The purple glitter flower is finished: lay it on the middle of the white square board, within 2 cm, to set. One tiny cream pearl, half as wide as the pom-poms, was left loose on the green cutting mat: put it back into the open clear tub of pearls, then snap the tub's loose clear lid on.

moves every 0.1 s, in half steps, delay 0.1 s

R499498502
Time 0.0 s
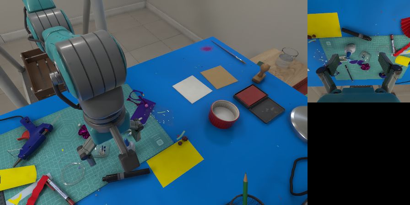C549 R482594300500600500416500445095

R487496513491500495500
R468492530479498488490
R448492548475496483500
R435492561474496485472
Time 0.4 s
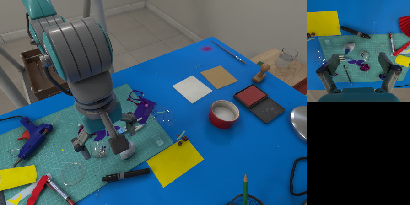C549 R477593304506599490417499444096

R428500569479496488500
R427510571486496492500
R433528565490496497500
R440546557496496500500
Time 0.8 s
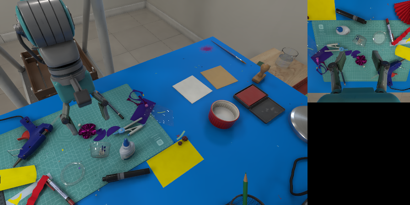C549 R462594319515596476419498442067

R453548547
R468540534503498502500
R481524519
R491508507502500501500
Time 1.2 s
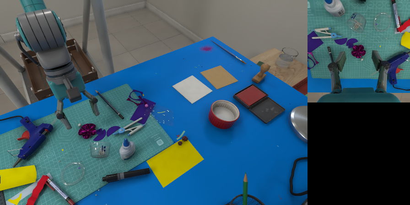C549 R454604328515596476420498440067

hold
hold
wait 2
R499496502
R498494503
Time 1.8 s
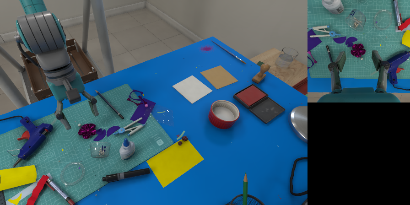C549 R453605328515596477420498440068

hold
hold
R499500502502500501500
R499512502507498504500
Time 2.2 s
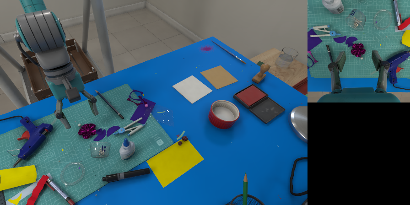C549 R453604329515596477420498440067

R499526502510496506500
R498538503513494510500
R498544503513494510500
R501542503512496507500
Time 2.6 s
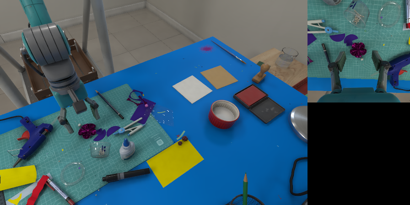C549 R453611329510598485422498437067

R499536502510498506500
R498528503509498505500
R498518503507500504500
R499508502
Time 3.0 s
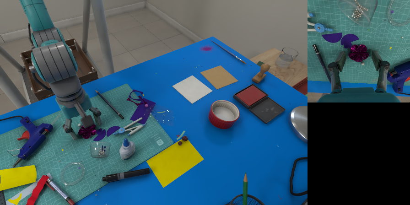C549 R453619329505600494423500436068

R499500502502500501500
hold
hold
R499498502500500500487
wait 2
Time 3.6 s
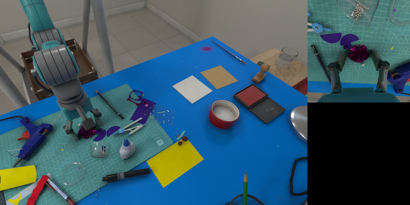C549 R453620329504600495423500436067

hold
hold
hold
R499498502500500500490
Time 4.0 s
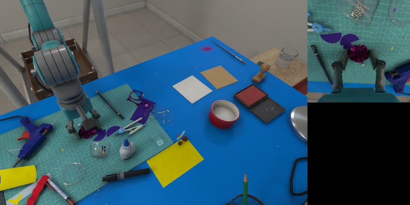C549 R453620329504600495423500436056

hold
hold
hold
R500500500498500499490
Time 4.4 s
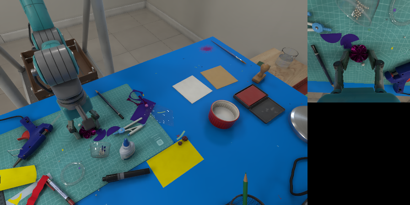C549 R453620329504600495423500436050

R500500500498500499490
R499500502500500500490
hold
hold
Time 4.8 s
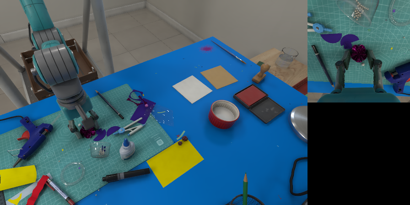C549 R453620329505600495423500436043

hold
hold
R497502501500500500495
hold
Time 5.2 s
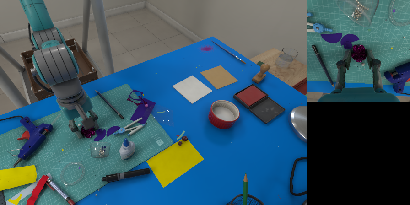C549 R453620329505600495423500436040

hold
R502478504490500497500
R512454507485500491500
R539448521486500489500
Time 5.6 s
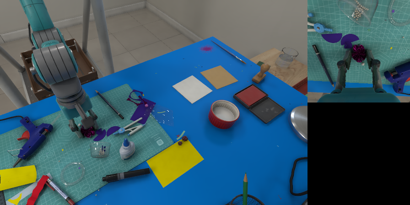C549 R453618330506600492423499436038

R563456535489502491500
R575466545494502494500
R582476549499500495500
R584484550502500497500
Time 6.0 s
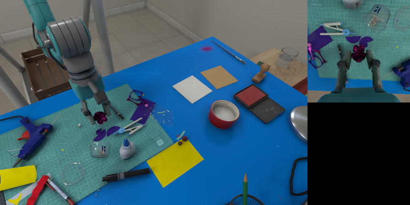C549 R466609336512598484422499437038

R584490550504502498500
R584492550504502498500
R584494550504502498500
R584496550507502500500
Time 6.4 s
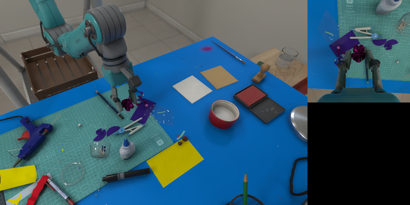C549 R485606347513598485422501438038

R584496550506500501500
R583498552506500501500
R583498552508502502500
R584500550509502505500
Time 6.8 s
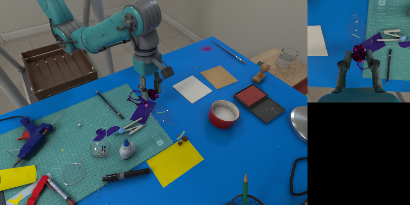C549 R504606358512599489421503439038

R584504550509502508500
R581506551509502508500
R580510550507500509500
R576520548507500509500
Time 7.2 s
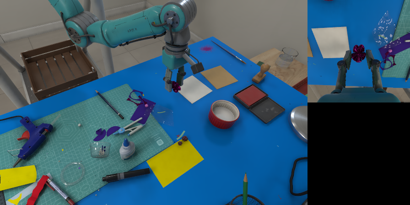C549 R523608369506600496420502440038

R569526544506502506500
R551528531503502502500
R533530520502500501500
R514530511
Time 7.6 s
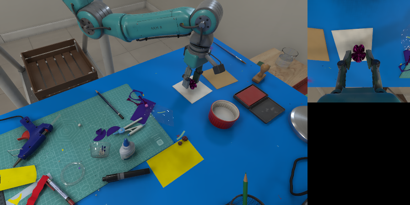C549 R539614378500600500419499441038

R502528504
R497516501
R498502499
hold
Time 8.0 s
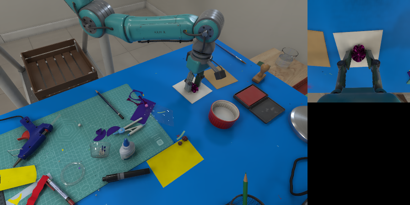C549 R541620380499600500419499441038

hold
R497498501501500498528
hold
hold
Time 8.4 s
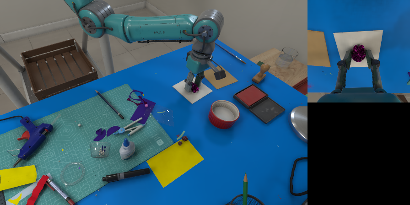C549 R541620380500600500419500441038

hold
hold
R498498499
hold
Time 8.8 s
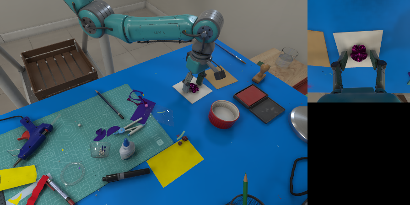C549 R541620380500600500419500441065

hold
hold
hold
R492470498497502501500
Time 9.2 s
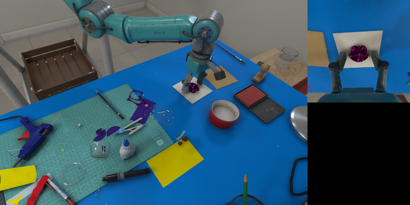C549 R541620379500600500419500441066

R483446490494504499500
R464438471489506496500
R442444453485510493500
R428456445485510493500
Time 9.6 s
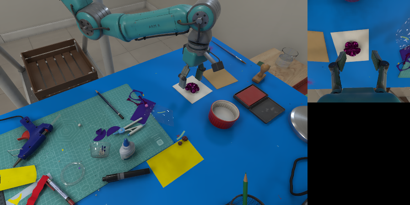C549 R535609375502600494417499444066

R420468438486510496503
R421478437481514493503
R423486438475518492504
R420490438473518491500
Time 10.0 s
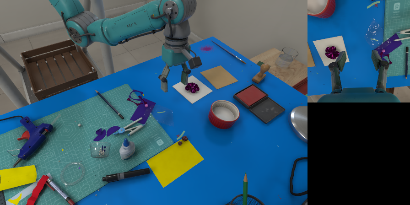C549 R519603362507598480412497453066

R418492435473518491506
R416496433473518491500
R416498433475518492503
R418498435473518491500
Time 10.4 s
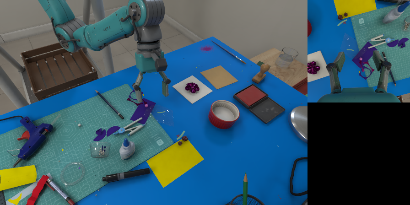C549 R500602347510591460406496466074

R420498436471518490500
R420500438475518492500
R420500438479516492500
R420502438479514492500
